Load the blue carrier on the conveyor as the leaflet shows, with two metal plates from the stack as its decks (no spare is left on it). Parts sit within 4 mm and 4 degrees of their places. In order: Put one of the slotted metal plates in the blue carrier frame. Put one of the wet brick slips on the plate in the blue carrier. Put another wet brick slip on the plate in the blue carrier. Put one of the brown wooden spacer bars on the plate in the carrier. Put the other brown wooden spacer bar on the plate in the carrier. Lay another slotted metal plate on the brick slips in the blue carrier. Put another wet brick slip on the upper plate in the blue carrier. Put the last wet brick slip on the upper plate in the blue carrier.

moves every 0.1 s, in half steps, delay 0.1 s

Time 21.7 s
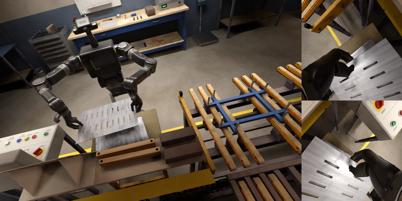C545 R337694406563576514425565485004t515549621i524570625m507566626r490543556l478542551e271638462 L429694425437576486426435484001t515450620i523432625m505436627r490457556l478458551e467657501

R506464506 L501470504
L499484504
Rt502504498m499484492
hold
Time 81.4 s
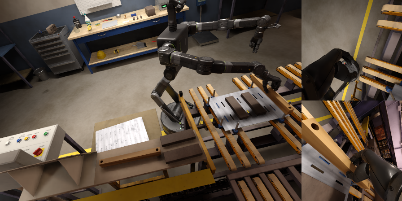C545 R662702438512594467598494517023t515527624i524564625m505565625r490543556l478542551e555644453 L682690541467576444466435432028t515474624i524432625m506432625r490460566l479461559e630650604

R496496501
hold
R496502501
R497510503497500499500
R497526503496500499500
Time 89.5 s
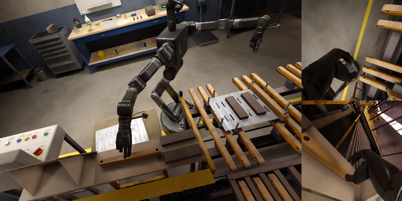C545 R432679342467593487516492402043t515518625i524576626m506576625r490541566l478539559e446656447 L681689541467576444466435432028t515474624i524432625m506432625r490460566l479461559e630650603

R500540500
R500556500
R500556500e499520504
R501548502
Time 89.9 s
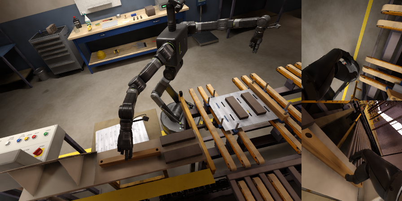C545 R432686342467593487516492402043t515518625i524576626m506576625r490541566l478539559e445658448 L681690541467576444466435432028t515474624i524432625m506432625r490460566l479461559e630650603

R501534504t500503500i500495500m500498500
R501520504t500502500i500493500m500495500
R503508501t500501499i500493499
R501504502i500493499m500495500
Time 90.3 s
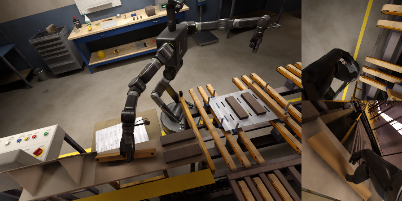C545 R432694342467593487516492402039t514518625i524571626m506573625r490541566l478539559e444661449 L681689541467576444466435432028t515474624i524432625m506432625r490460566l479461559e630650603

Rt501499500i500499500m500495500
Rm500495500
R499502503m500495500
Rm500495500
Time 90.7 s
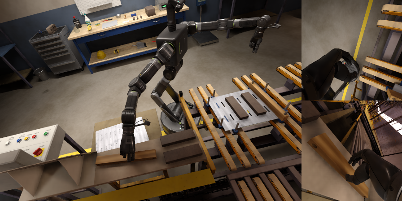C545 R432694341467593486516491402035t514518624i524569626m506566625r490541566l478539559e445661448 L681690542467576444466435432028t515474624i524432625m506432625r490460566l479461559e630650603

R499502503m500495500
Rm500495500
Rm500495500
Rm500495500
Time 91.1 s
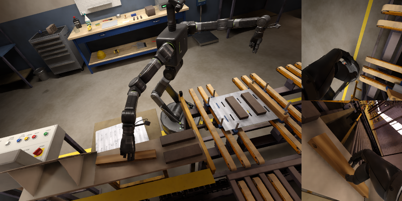C545 R432695341467593486516491402032t514518624i524569626m506560625r490541566l478539559e445661448 L681690542467576444466435432028t515474624i524432625m506432625r490460566l479461559e630650603

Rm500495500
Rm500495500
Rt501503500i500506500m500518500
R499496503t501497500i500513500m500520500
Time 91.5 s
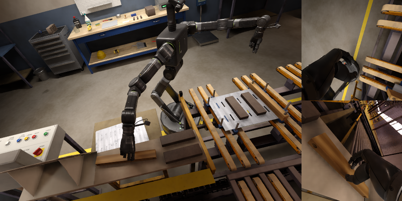C545 R432695341467593486516491402029t514518624i524569626m506554625r490541566l478539559e445661448 L681689541467576444466435432028t515474624i524432625m506432625r490460566l479461559e630650603

R499492503t501490500i499520499m500522500
R499488503t501488500i499513499m500517500
R497484505500500500500t500492500i500504500
R490478507t500498500
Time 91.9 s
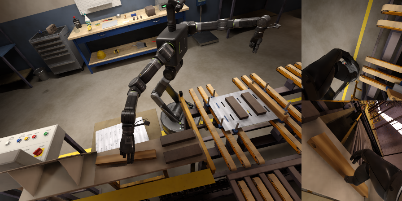C545 R432694341467594487516492402062t515508624i523587625m507582626r490541566l478539559e445660448 L681689541467576444466435432028t515474624i524432625m506432625r490460566l479461559e630650603

R482476510t500501500
R478476509i500499500
R482480508
hold
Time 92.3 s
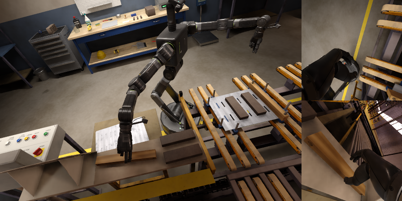C545 R429690342467594487516492402063t515508624i524586625m507586626r490541566l478539559e444660449 L681689541467576444466435432028t515474624i524432625m506432625r490460566l479461559e630650603

hold
hold
R501496504
R502496506 B499499501
R502496508 B498497502
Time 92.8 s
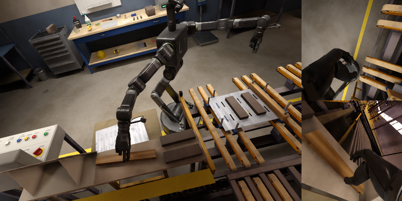C545 R428689343467594487516492402063t515508624i524585625m506586626r490541566l478539559e444659449 L681690541467576444466435432028t515474624i524432625m506432625r490460566l479461559e630650603

R503498510 B496495502
R504498513500502500500 B494494503
R505498517 B493492504
R508496520500502500500 B492490505
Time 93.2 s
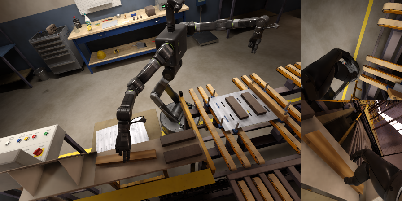C545 R428689343467594487516492402063t515508624i524585625m506586626r490541566l478539559e441660449 L679690542467576444466435432028t515474624i524432625m506432625r490460566l479461559e628650603

R510498520500502500500 B491489506
R511498522500504500500 B491489506
R510496524 B490489506
R512496526e492518513 B490489506
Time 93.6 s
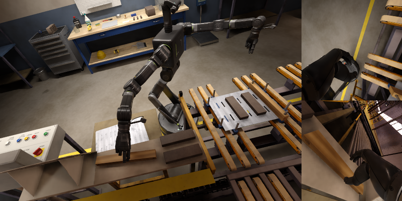C545 R428689342467593487516492402063t515508624i524585625m506586626r490541566l478539559e435663448 L673689542468576444467435431028t515474624i524432625m506432625r490460566l479461559e622650603

R512496524500502500500 B490488507
R511498522 B491489506
R510498518500504500500 B492490505
R508498518 B493491505
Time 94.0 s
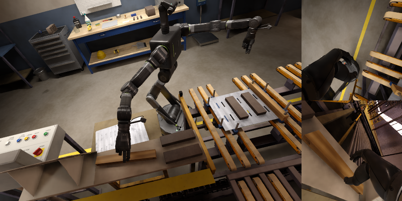C545 R427689343467593487516492402063t515508624i524585625m506586626r490541566l478539559e428666447 L667689543469576443469435430028t515474624i524432625m506432625r490460566l479461559e613650602

R509496516 B494493504
R508496512 B495495503
R505496511 B497496502
hold
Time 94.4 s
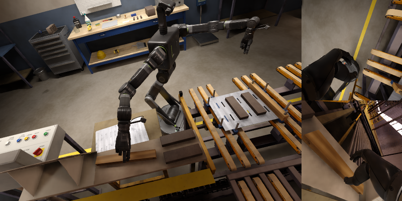C545 R428689343467593486517491402063t515508624i524585625m506586626r490541566l478539559e425667446 L664689543470576443469435430028t515474624i524432625m506432625r490460566l479461559e610650602

hold
hold
hold
hold
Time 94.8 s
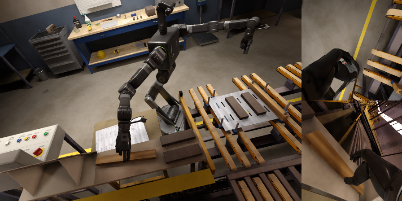C545 R428689343467593486517492402063t515508624i524585625m506586626r490541566l478539559e425667446 L664690543470576443470435430028t515474624i524432625m506432625r490460566l479461559e610650602

hold
R496500499506504498500
R495504497513506494500
R492506494520510492500
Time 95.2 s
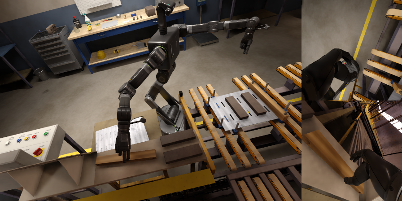C545 R427689343468594489515494401063t515508624i524585625m506586626r490541566l478539559e425667446 L664689543470576443470435430028t515474624i524432625m506432625r490460566l479461559e610650602

R489510493526512490500
R487512493527514487500
R488514495526514488500
R491518497518510492500
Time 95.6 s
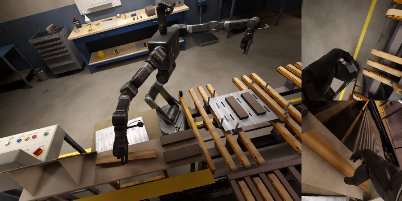C545 R425692342475597508507510401063t515508624i524585625m506586626r490541566l478539559e431660438 L664689543470576443470435430028t515474624i524432625m506432625r490460566l479461559e610650602

R496524499511506496500
R499528503
R499524503t500503500i500497500m500497500
R499516503t500505500i500495500m500495500
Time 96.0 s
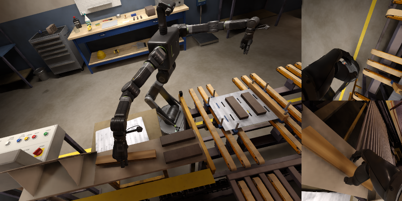C545 R425698341478596516504517402062t515508624i524585625m506586626r490541566l478539559e435656434 L664690543470576443470435430028t515474624i524432625m506432625r490460566l479461559e610650602

Rt500505500i500495500m500495500
Rt500505500i500495500m500495500
R501500504t500504500i500495500m500495500
Rt500504500i500495500m500495500
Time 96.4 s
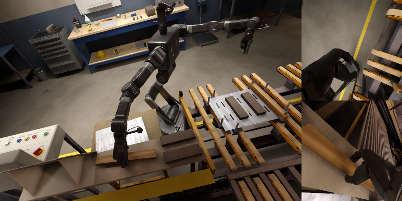C545 R425699341478596516504517402050t515514624i524579625m506579626r490541566l478539559e435657434 L664690543470576443470435430028t515474624i524432625m506432625r490460566l479461559e610650602

Rt500504500i500495500m500494500
Rt500504500i500495500m500494500
Rt499500500i501500500m500499500
Rt500508499i500497499m500496498
Rt501517497i499493499m500492497r500500497l501501498
Rt502522495i499490498m499489496
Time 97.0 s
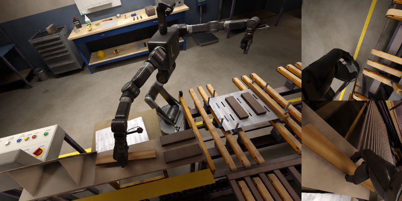C545 R425699341478596516504517402044t515517624i524575625m506575626r490541566l478539559e435657434 L664689543470576443470435430028t515474624i524432625m506432625r490460566l479461559e610650602

Rr500500497l501501497
Rt502522495i499489498m499488497r500500497
R501496504497500499500m500488497l500500498
R502492506491500499500r500500497l500500498
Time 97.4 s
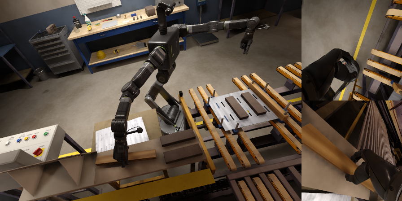C545 R425699341478596516504517402041t515519624i523574625m506574625r490541562l479540556e435657435 L664689543470576443470435430028t515474624i524432625m506432625r490460566l479461559e610650602

R502488508485500498500
R503484510479498500500r500501497l500501498
R505484511475496500500
R506486513470496499500t501521495r500501498l500501498e468550546
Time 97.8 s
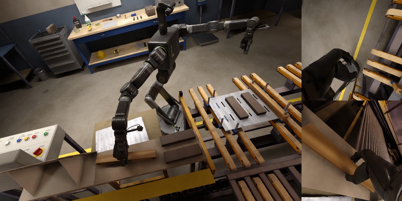C545 R425698342479598505505506400041t516519624i523574625m507574625r490541558l479541553e428663441 L664689543470576443470435430028t515474624i524432625m506432625r490460566l479461559e610650602

R509490514468496498500e471552547
R509490514468496498500
R509490516465496496500r499501499l500501499
R509492516463496497500
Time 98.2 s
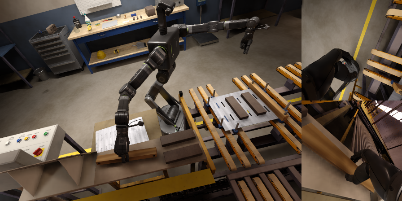C545 R426697343480597486507487401041t516519624i523574625m507574625r490542557l478541552e424671449 L664689543470576443470435430028t515474624i524432625m506432625r490460566l479461559e610650602

R507494517463494497500
R507494517461494497500
R505494517463496495500
R505498517463496495500
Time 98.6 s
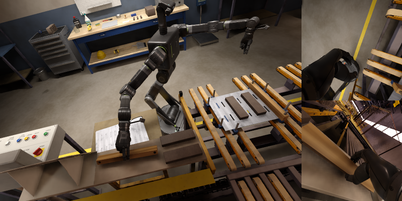C545 R428696345483591462510463408041t516518624i523574625m507573625r490542556l478542551e420681460 L664689543470576443470435430028t515474624i524432625m506432625r490460566l479461559e610650602

R505500515465498496500
R502502514467498496500e521556540
R502500514469498495500
R500502513472500496500e506528534
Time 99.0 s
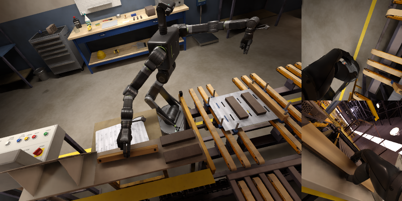C545 R428696347487578439510440421041t516518624i523574625m507573625r490542556l478542551e424695471 L664689543470576443470435430028t515474624i524432625m506432625r490460566l479461559e610650602

R497500511476502497500e476490531
R499500509480502498500e458462526
R500500508485498498500e462462518
R504500505e482478508
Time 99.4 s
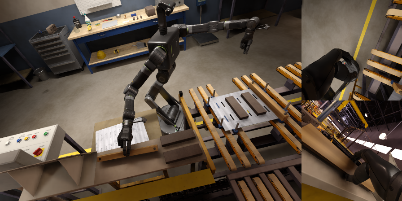C545 R428696348487569429508429430041t516518624i523574625m507573625r490542556l478542551e420693476 L664690543470576443470435430028t515474624i524432625m506432625r490460566l479461559e610650602

hold
hold
hold
R501500502497502499500e494494502
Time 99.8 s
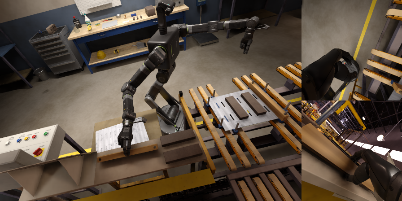C545 R428696348488566426509427433040t515519624i523574625m507574625r490542556l478542551e417690477 L664689543470576442470435430028t515474624i524432625m506432625r490460566l479461559e610650602

R499500504494500500500e489488505
R499500504491500499500e487486506
R500500506t501516497i499492498m500491497e487484506
R500498508504500501500t500505499i500497499m500497499e471452501
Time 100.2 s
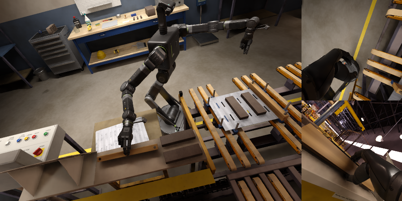C545 R428696349489564424508424435040t515519624i523574625m507574626r490542556l478542551e416688477 L664689543470576443470435430028t515474624i524432625m506432625r490460566l479461559e610650601

R501494510516500503500t500499500i500501500m499500500
R500494515518500503500t500498500m500501500
R501494516511500501500t500498500
R499494517506500500500t500498500i500501500
